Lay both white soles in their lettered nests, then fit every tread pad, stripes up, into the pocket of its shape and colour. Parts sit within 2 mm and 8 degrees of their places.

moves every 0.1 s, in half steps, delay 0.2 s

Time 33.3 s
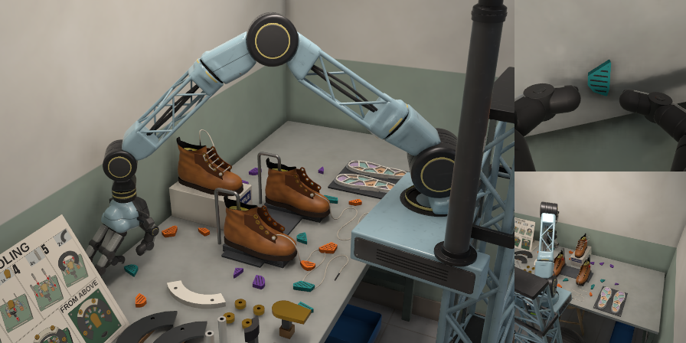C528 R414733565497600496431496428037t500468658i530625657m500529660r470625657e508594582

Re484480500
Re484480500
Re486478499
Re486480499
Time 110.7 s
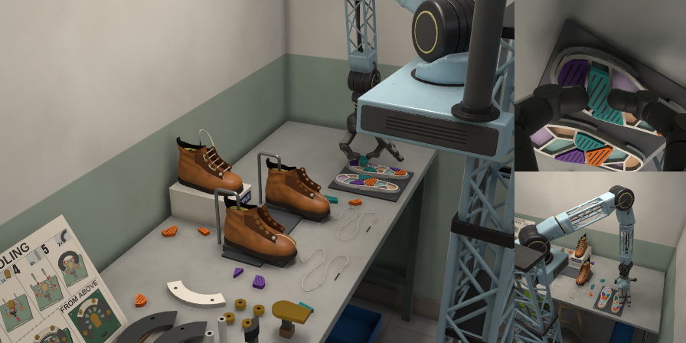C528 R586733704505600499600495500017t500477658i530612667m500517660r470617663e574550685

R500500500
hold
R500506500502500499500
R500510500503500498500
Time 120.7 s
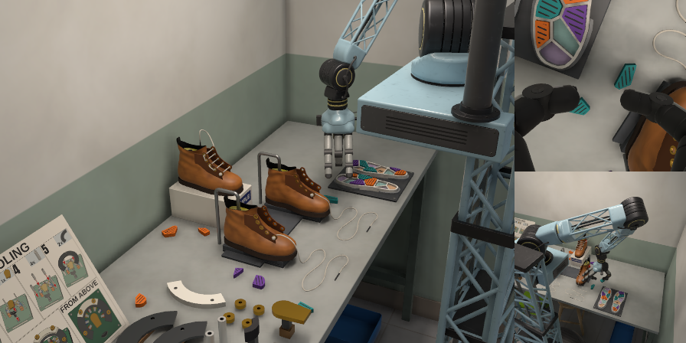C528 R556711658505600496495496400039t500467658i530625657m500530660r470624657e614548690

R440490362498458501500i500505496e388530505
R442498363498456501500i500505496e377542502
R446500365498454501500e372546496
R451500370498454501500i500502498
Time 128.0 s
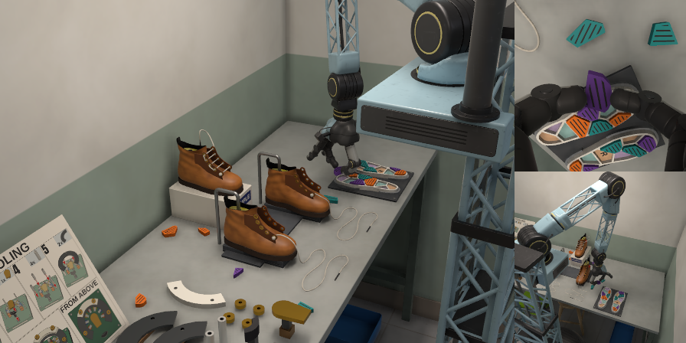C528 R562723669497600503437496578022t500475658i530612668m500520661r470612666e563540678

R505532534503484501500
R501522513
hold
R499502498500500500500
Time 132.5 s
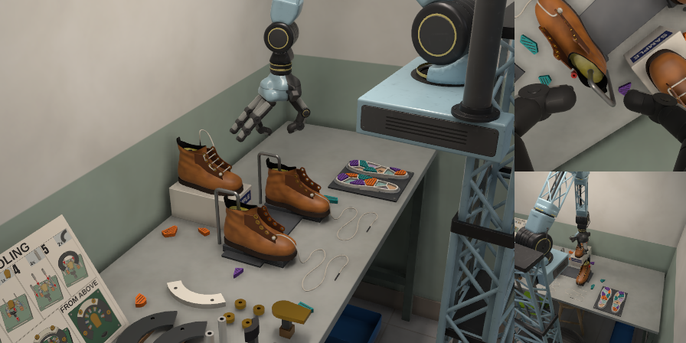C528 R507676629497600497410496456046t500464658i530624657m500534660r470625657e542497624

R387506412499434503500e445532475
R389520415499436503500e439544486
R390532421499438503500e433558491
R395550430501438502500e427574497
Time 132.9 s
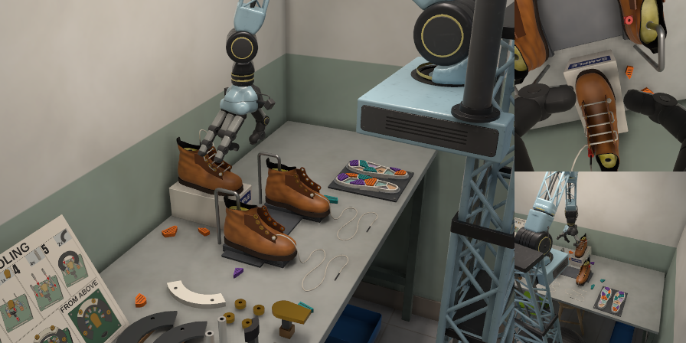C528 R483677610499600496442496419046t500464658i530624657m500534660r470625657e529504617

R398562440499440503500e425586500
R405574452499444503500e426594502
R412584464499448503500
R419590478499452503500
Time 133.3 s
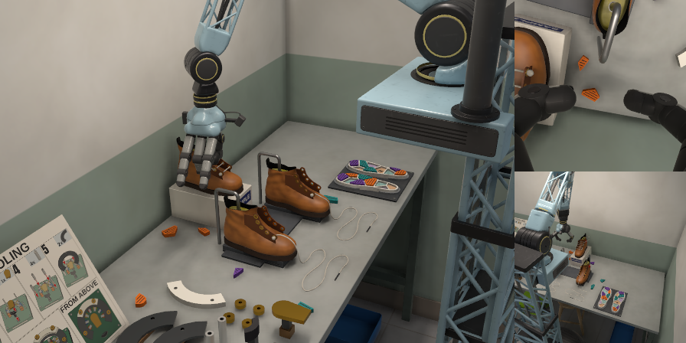C528 R461688595501600495483495401046t500464658i530624657m500534660r470625657e513521617

R425594493499456503500
R436594513499462503500
R445592528501468502500
R457586547502474503500
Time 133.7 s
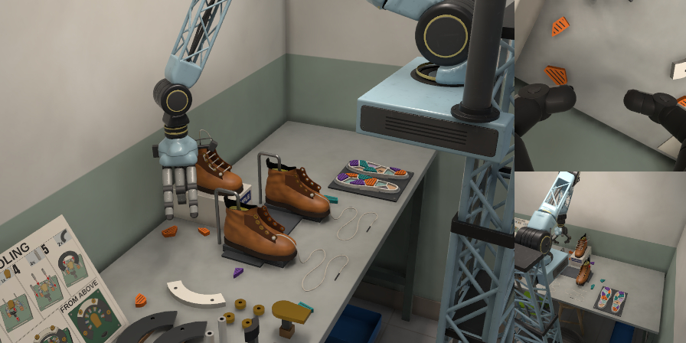C528 R445707591502600495518495402046t500464658i530624657m500534660r470625657e502545621

R467580557500480504500
R481572561499488503500
R489564554499494503500
R494552538501498502500
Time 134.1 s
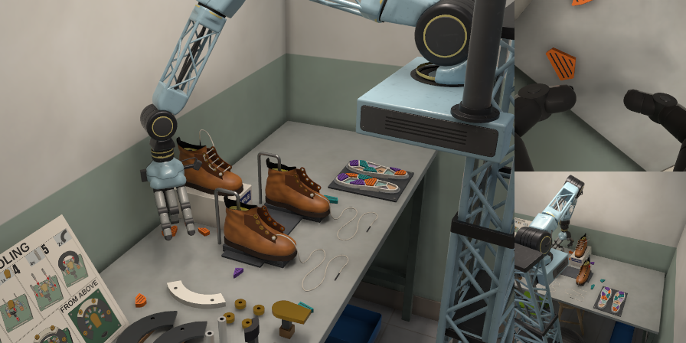C528 R436725600503600495536495407046t500464658i530624657m500534660r470625657e499565628

R496540523
R495528516
R495520516
R496512514
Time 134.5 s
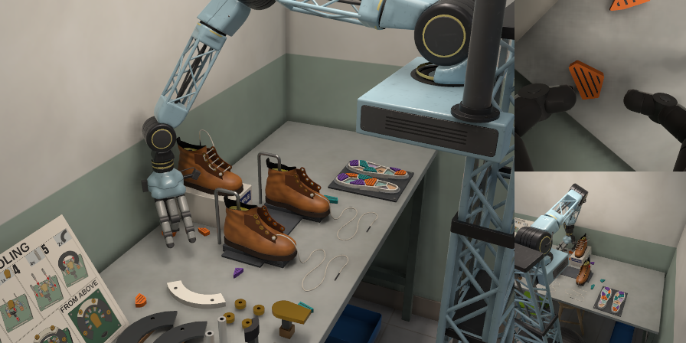C528 R434736607503600495538495408046t500464658i530624657m500534660r470625657e498574631

R499508507
hold
R498500501
hold
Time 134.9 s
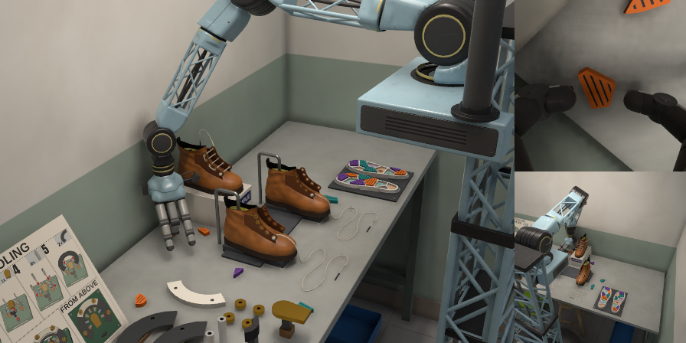C528 R434738610502600496537495407046t500464658i530624657m500534660r470625657e499576631

R500500500
Rm500499500
R500508500500498500500t500504499m500495500
R500514500
R500514500500498500500m500495500
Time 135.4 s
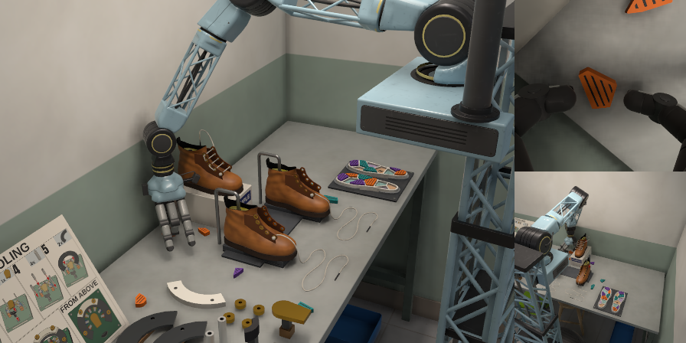C528 R434738610502600496538495407046t500464658i530624657m500533660r470625657e498576631

R500508500t500504500m500495500
Rt500505500m500495500
Rm500495500
Rt500504500m500495500
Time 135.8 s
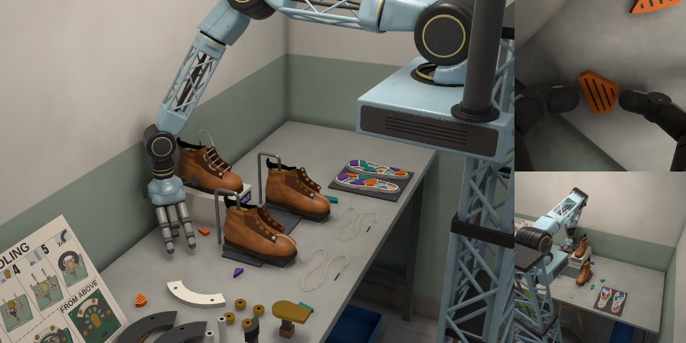C528 R433741610502600496539495408035t500468658i530624657m500527660r470625657e498578631

Rt500503500m500495500
Rt500499500m500499500
Rt500501499i500495504m500496498r500495504
Ri500493506r500493506
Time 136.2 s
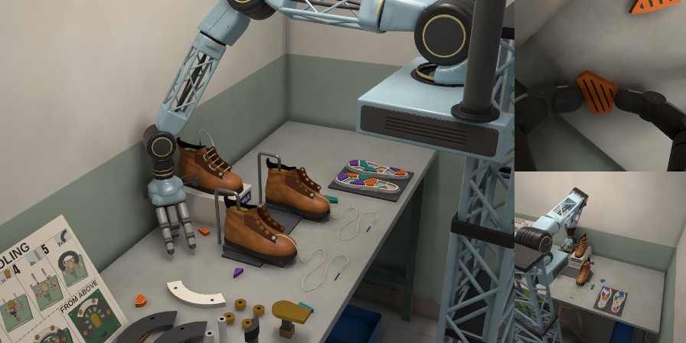C528 R433741610502600496539495408029t500471658i530624657m500523660r470625657e498578631

Rt500503499i500492506m500495498r500493506
Ri500492506r500492506
Ri500492506r500492506
Ri500492505r500492506
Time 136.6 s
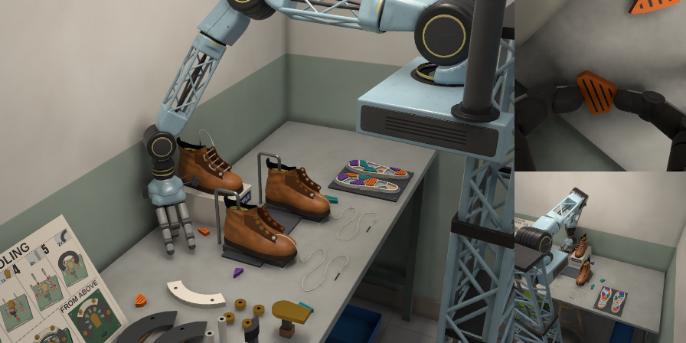C528 R433741610502600496539495408029t500471658i530616664m500523660r470617663e498578631

Rt500504498i500492505m500494498r500492505
Ri500492505m500495498r500493505
R502492499t500503499r500495503
R504482495i500498502m500496498
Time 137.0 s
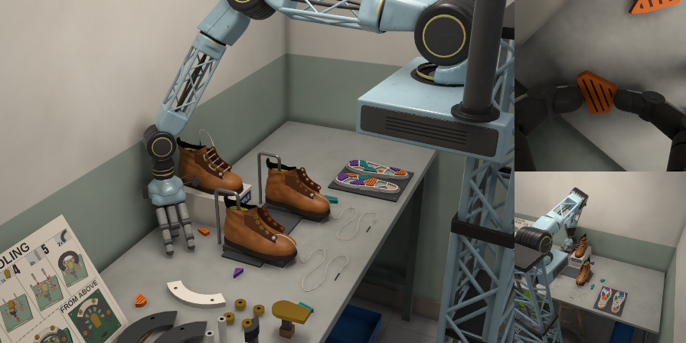C528 R433741610502600496539495408028t500471658i530607670m500523660r470607670e498578631

R504472491t500502499i500501499r500501499
R505466488i500503498m500496499
R504462486i500504497r500504498
R506458485i500505497r500503498
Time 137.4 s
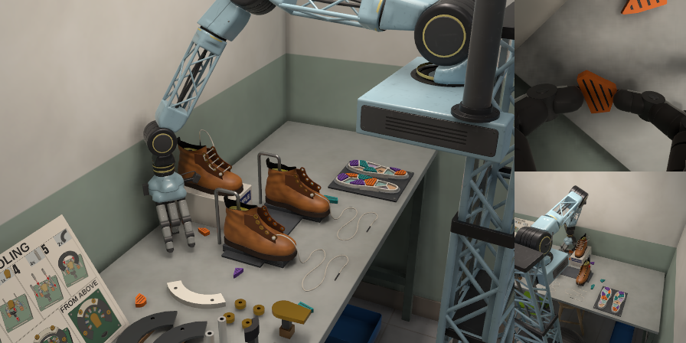C528 R434736608502600496539495408028t500471658i530605671m500523660r470606671e498573631

R505448488r500503498
R503440494i500503498m500497498r500502498
R502426499i500502499r500503498
R500414500
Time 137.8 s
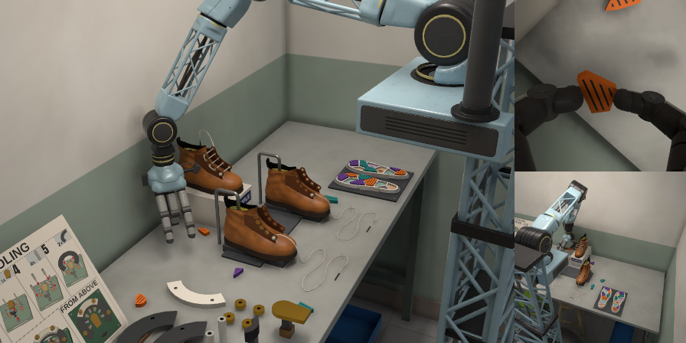C528 R435725606502600496539496408028t500471658i530610668m500523660r470610668e500563630

R502402499i500502499
R501396497
R501390502e537428514
R504390503499502498500
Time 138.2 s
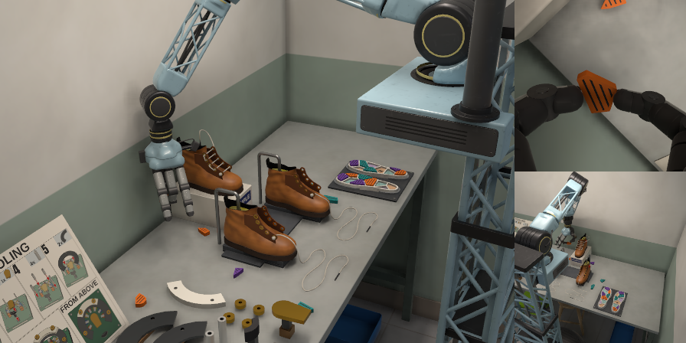C528 R435706606502600496539496408028t500471658i530612667m500523660r470612667e506548631

R517392511499510498500
R536398519499518498500
R559406532499528498500
R580416545499538498500
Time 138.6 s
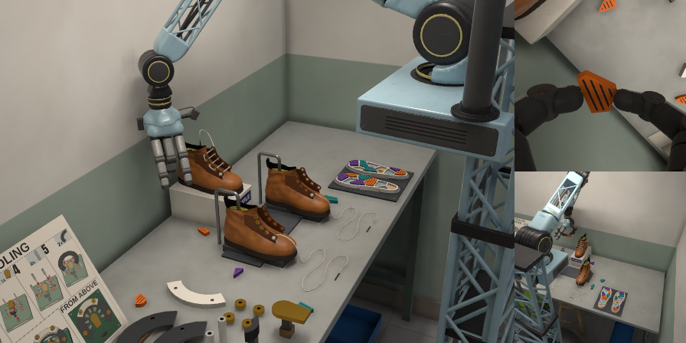C528 R439683607501600496533496406028t500471658i530612667m500523660r470612667e516531633

R593430552497546499500
R597446551497548499500
R595466552499548498500
R595484552499546498500
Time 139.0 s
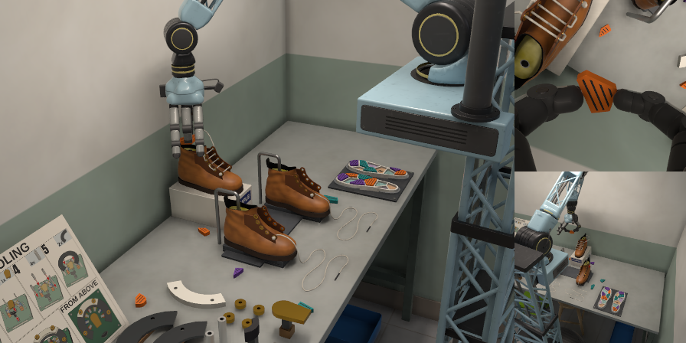C528 R457668617500600495502495400028t500471658i530612667m500523660r470612667e532511634

R595496552499546498500
R596500554499546498500
R595500552499548498500
R595500552500548500500
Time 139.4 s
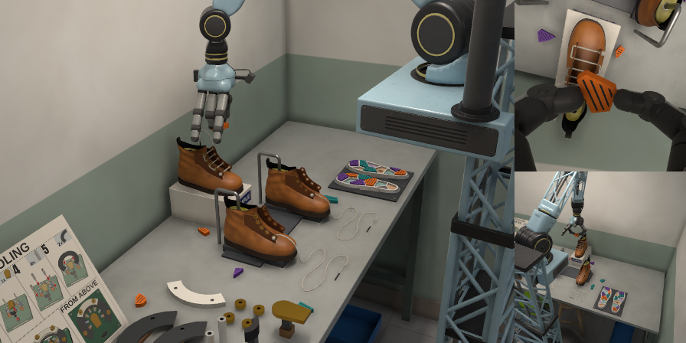C528 R477666628498600495469494405028t500471658i530612667m500523660r470612667e544501634

R595500552500546500500
R595500552499546498500
R595500552501546497500
R595500552501546497500
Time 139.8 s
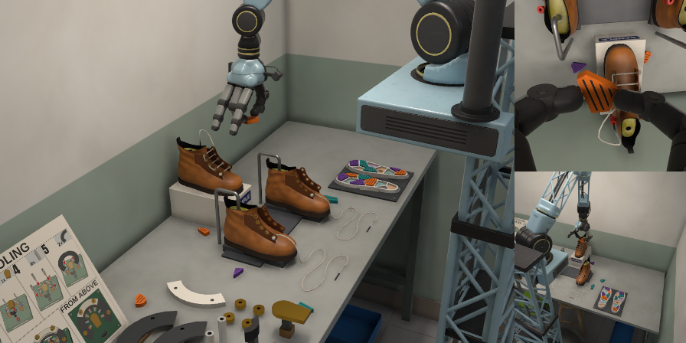C528 R497666639496600495438494422028t500471658i530612667m500523660r470612667e555495634

R594500551500546500500
R597504551500546500500
R596514554500546500500
R594526551499546498500
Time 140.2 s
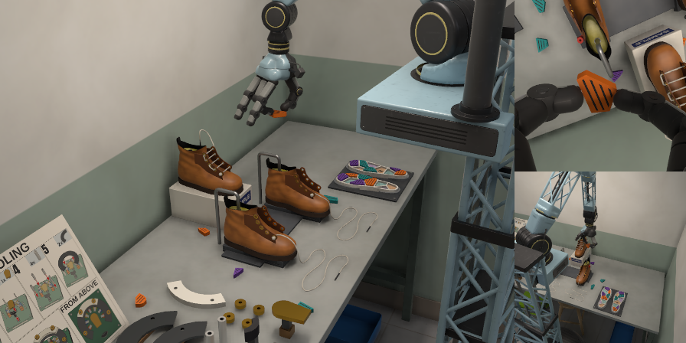C528 R517666650495600497415494447028t500471658i530612667m500523660r470612667e565491636

R594544551499548498500
R595558552502546499500
R595572552502546499500
R597582551500546500500
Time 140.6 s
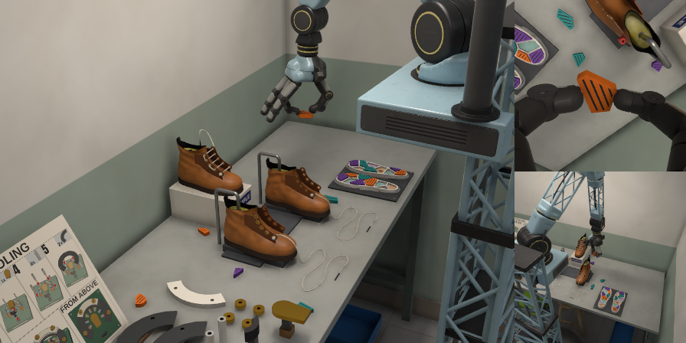C528 R537674661494600498402494479028t500471658i530612667m500523660r470612667e570495644

R595590552500548500500
R595596552502548499500
R594598551502546499500
R594600551502546499500
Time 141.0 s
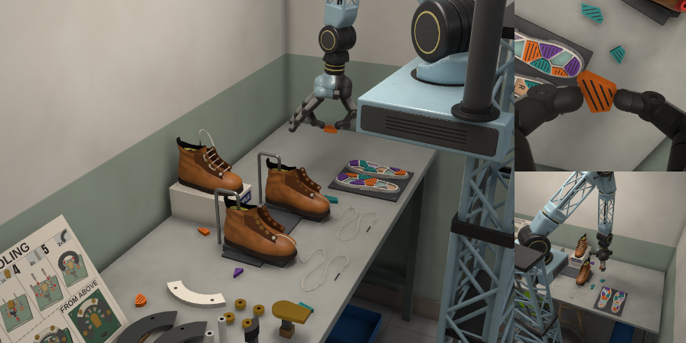C528 R557693672494600500401494514028t500471658i530612667m500523660r470612667e573509661

R597598551503546501500
R597596551503546501500
R594588551502546499500
R592580550500546500500
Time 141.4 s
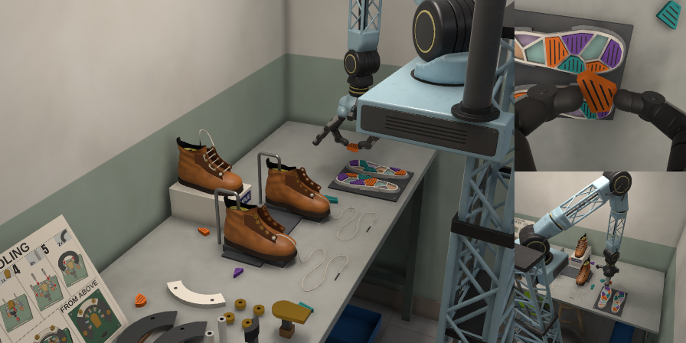C528 R577714683494600502412494547028t500471658i530612667m500523660r470612667e585529679

R585568547503542501500
R574556539503534501500
R548538524502522499500
R523524512500512500500
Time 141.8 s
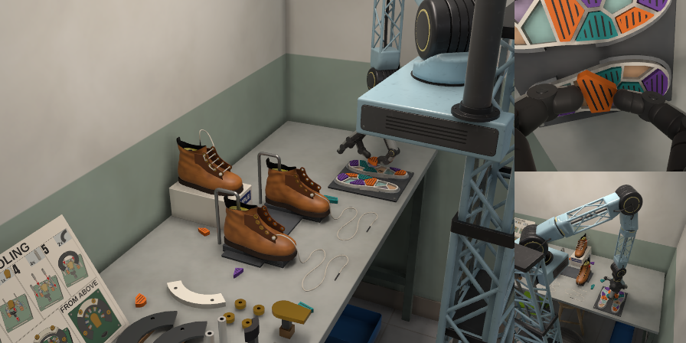C528 R595729692495600504430494571028t500471658i530612667m500523660r470612667e602544688

hold
R503502501
R499500498502500499500
hold
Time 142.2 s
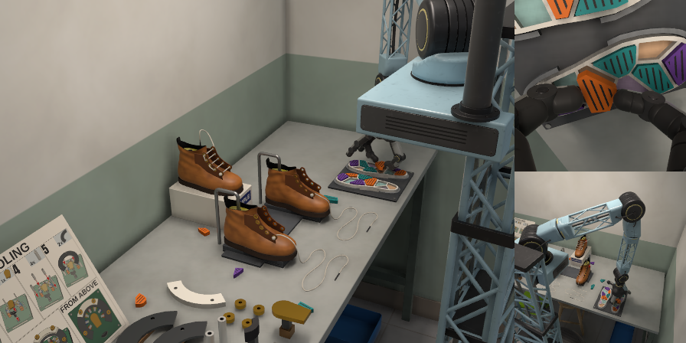C528 R598732694495600504434494575028t500471658i530612667m500523660r470612667e605547689

hold
R500504500502500495500
R498510501501500490500
R494512501502500492500
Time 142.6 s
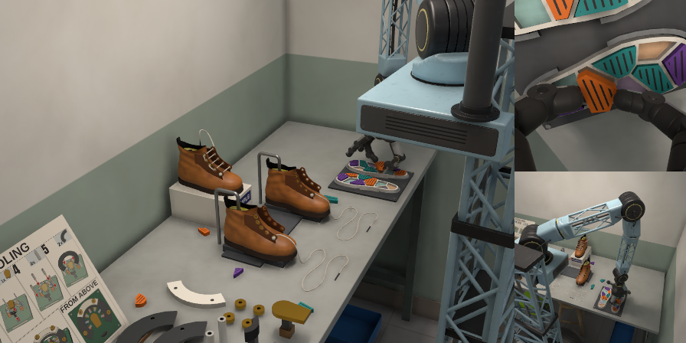C528 R599733694497600505434494575028t500471658i530612667m500523660r470612667e602548690

R497508499
R502506499
R500504500
R498504501
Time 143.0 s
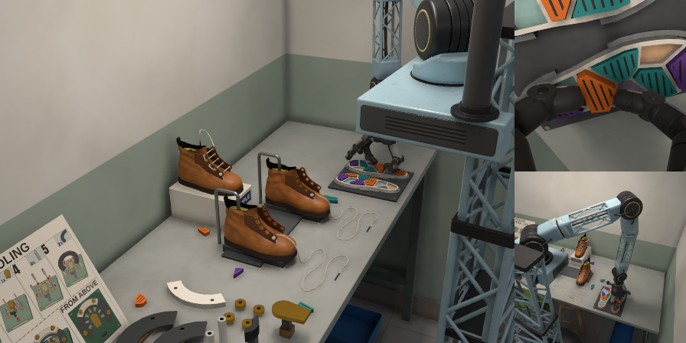C528 R598735694500600506434496575028t500471658i530612667m500523660r470612667e595550690

hold
hold
hold
R499496498
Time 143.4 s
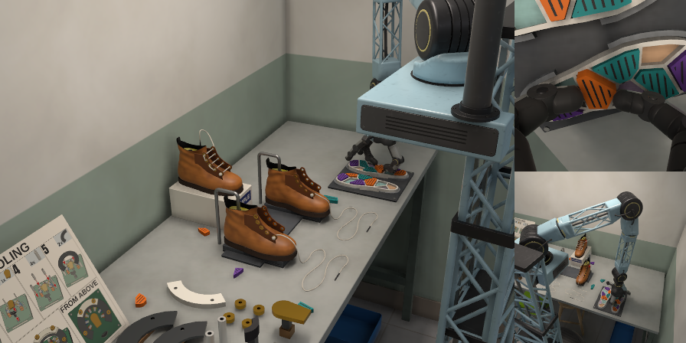C528 R598735694500600506434496575028t500471658i530612667m500523660r470612667e595550690

R499492498501500497500
R497492499506496490500e447496491
R497494499511492483500e404502484
R497494499513490479500r500501499
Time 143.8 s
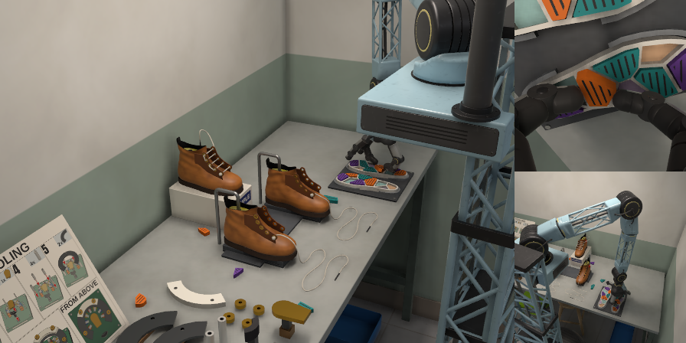C528 R598734694503600508433496574027t500472658i530612667m500522659r470612667e591549689

R498496501512492484500
hold
R504502500
R502506499
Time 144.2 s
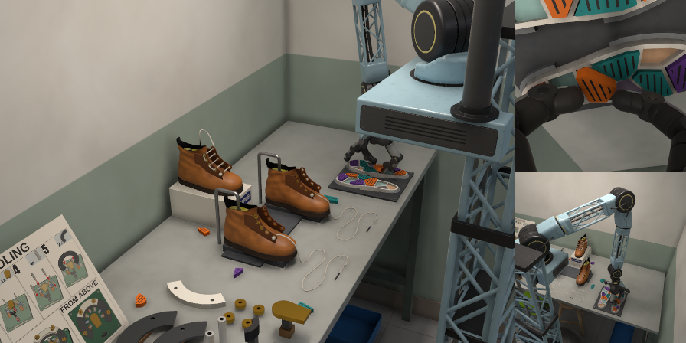C528 R598733694512598515429498570027t500472658i530612667m500522659r470613666e574551686

R497508499
R497508499
hold
hold
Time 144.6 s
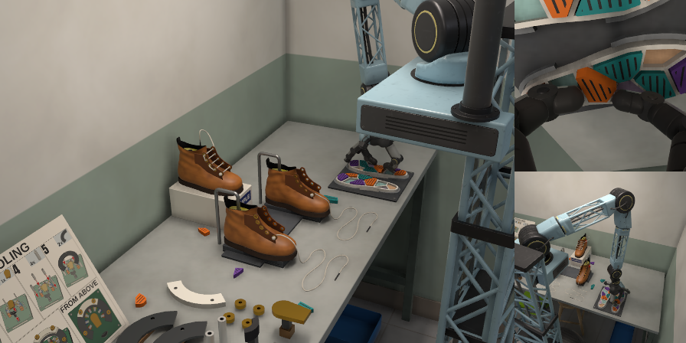C528 R598735694513598515429498570027t500472658i530612667m500522659r470613666e573552686

hold
R500498500
R500494500
R502490499494512506500
R503488498488522511500
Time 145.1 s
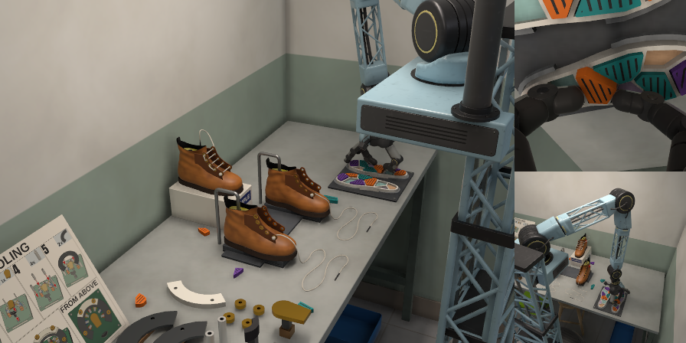C528 R598735694513598515429498570027t500472658i530612667m500522659r470613666e573552686

R506492499490518510500
R503498501
R497504499
R497506499
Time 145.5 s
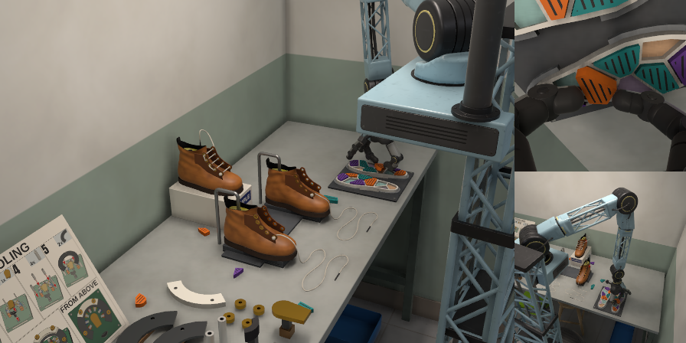C528 R599733694508599508437499578027t500472658i530612667m500522659r470613666e583549688

R502508499
R501506502
hold
R500500500m500498500
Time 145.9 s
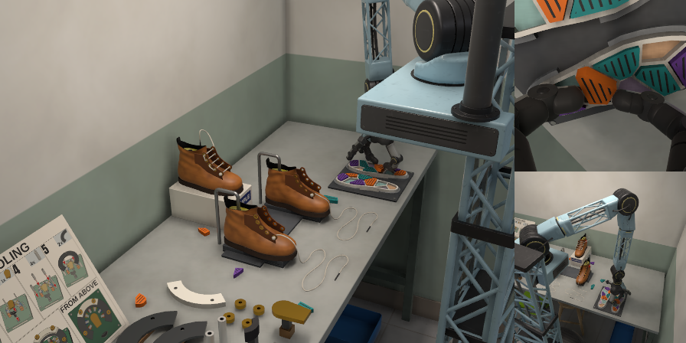C528 R598734694508599508437499578026t500472658i530612667m500522659r470613666e584550688

hold
hold
R500500500t500502500
R502500503
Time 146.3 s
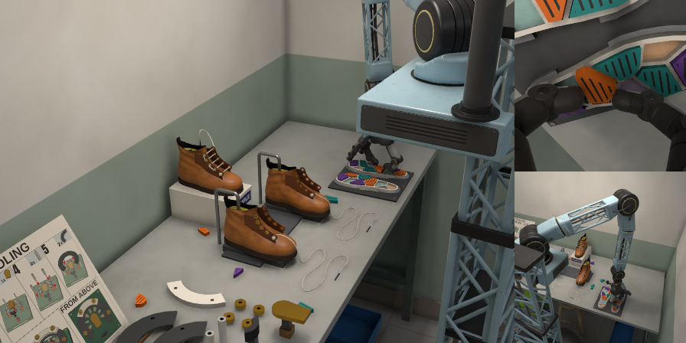C528 R598735694508599508437499578026t500472658i530612667m500522660r470613666e584550688

R505500504m500497499
R505502504
hold
R501504502
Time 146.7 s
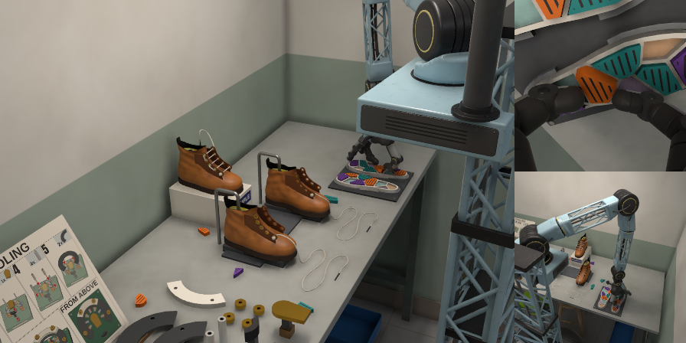C528 R599735695508599508437499578025t500473658i530612667m500521660r470613666e585550688

R501504502
R501506502
R500506500
hold
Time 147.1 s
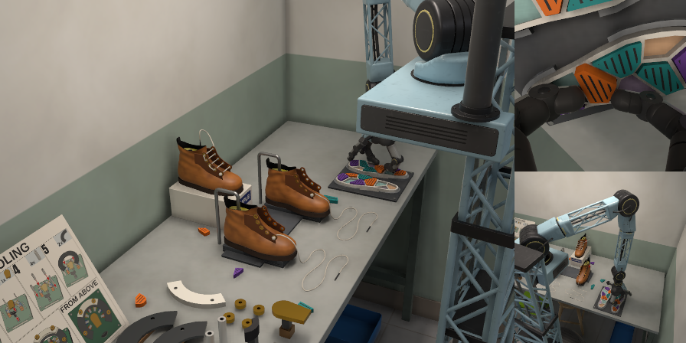C528 R599735695508599508437499578024t500473658i530613666m500521659r470613666e585551689

R499504498
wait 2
R499502498
Rm500499500
Rt500501500i500499500
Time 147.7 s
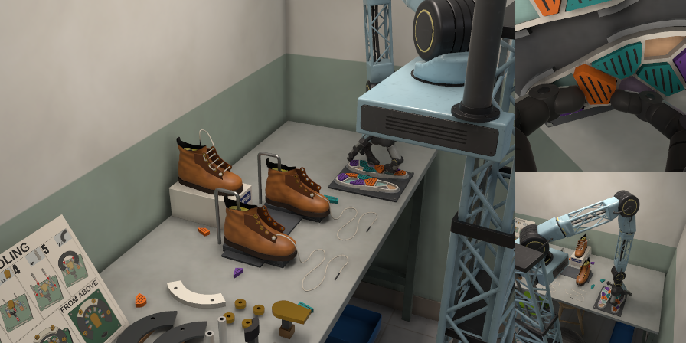C528 R599736695508599509437498578024t500473658i530613666m500520659r470613666e585552689

Rt500499500i500501500m500501500
Ri500500501
Rt500498500i500499500m500502500
R500500500t500498500i500499501
Rt500496500i500499500m500504500
Rt500495500i500503498m500506500r500504497
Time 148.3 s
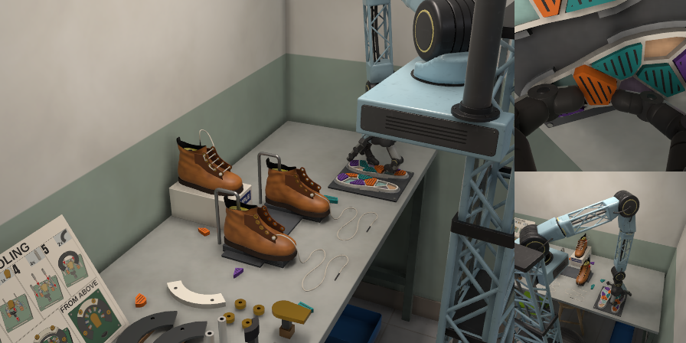C528 R599736695508599508437499578027t500471658i530614665m500522659r470613666e585552689

Rt500497500i500502498m500506501r500508494
Rt500499500i500508493r500509493
Ri500508494r500507494
Rt500501500i500507494r500505496
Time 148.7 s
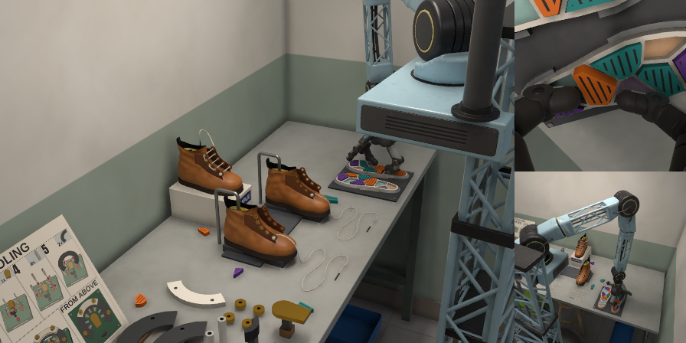C528 R599736695508599508437499578036t500468658i530617663m500528660r470619661e585552689

Rm500501500
hold
Ri500501499
R500498500
hold
R500494500501500502500
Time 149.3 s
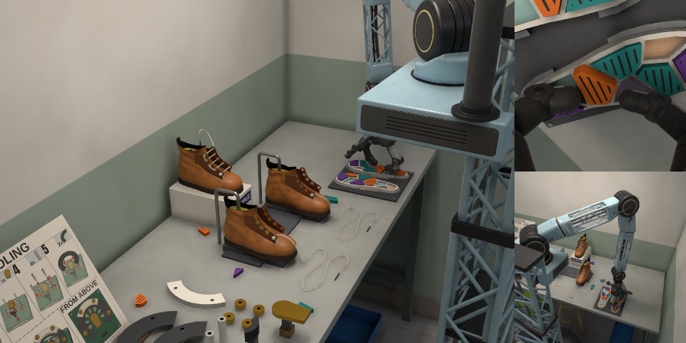C528 R599736695508599508437499578037t500469658i530624657m500529660r470625657e585552689

R499488498500500504500
R501480497496500509500
R500476496493500513500
R500478496494500515500
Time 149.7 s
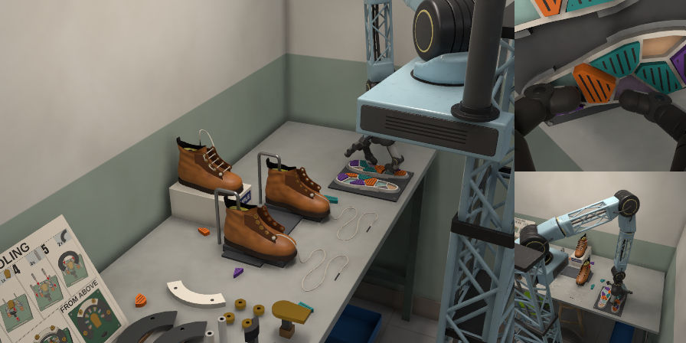C528 R599734695506599508437497578037t500469658i530624657m500529660r470625657e590549689

R501484497495500512500
hold
R500496500497500504500
R499500498
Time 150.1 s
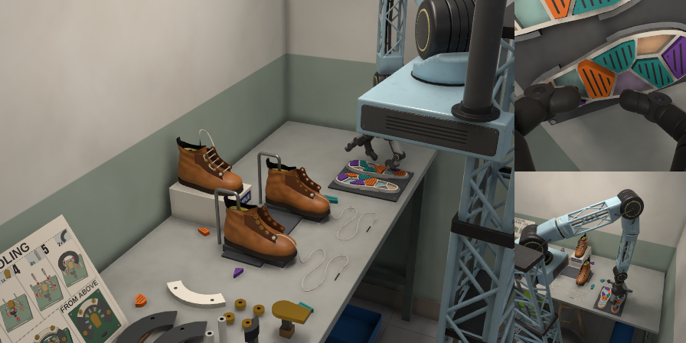C528 R599730694498600505437495578037t500469658i530624657m500529660r470625657e603545689

hold
hold
hold
R496500500
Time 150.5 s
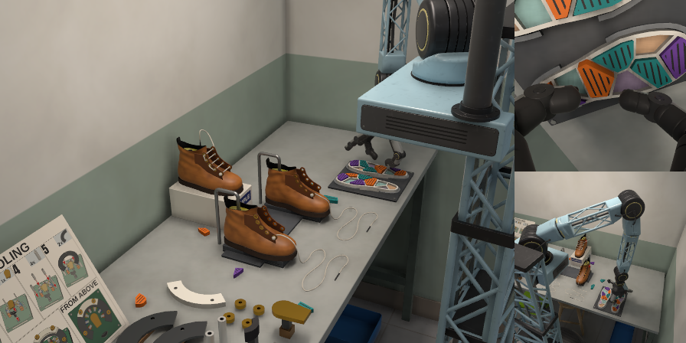C528 R599730694497600504437495578037t500469658i530624657m500529660r470625657e605545689

R489500501
R479502503
R470506503
R474510503
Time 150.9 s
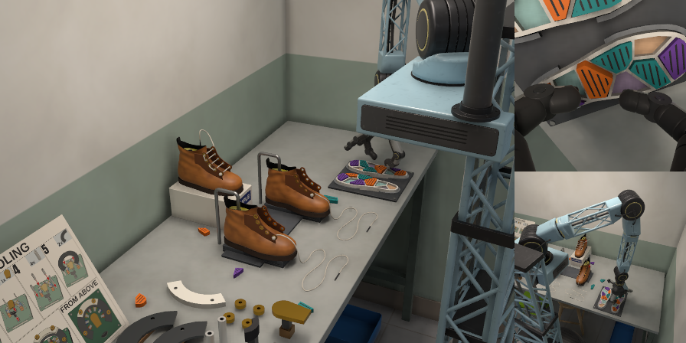C528 R597730694497600504437495578037t500469658i530624657m500529660r470625657e603545689

R483510502
R494510501
R497510499
R499510498
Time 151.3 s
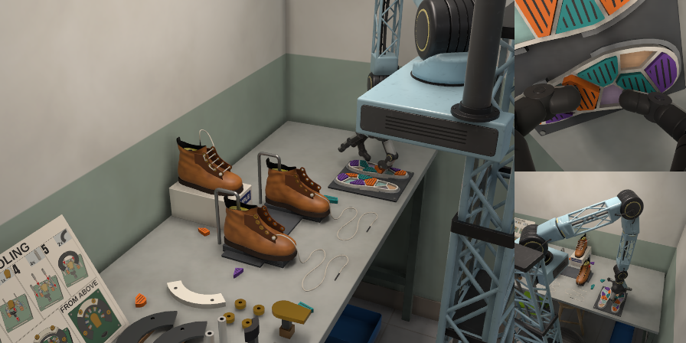C528 R592732695497600504437495578037t500469658i530624657m500529660r470625657e599548689

R500506500
R502504503
R505504504
R505504504
